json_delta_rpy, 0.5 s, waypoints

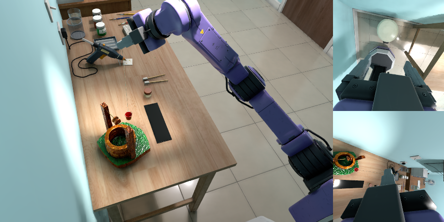R 518 -660 450, 57 -51 -64, 28 -61 74, 0. L 499 -54 192, 0 0 -100, 0 -100 0, 94. Camera 616 -86 881, -25 -57 -79, -94 33 5

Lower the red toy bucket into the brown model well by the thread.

{"right": {"position": {"x": 0.2, "y": 0.1, "z": 0.1}}}
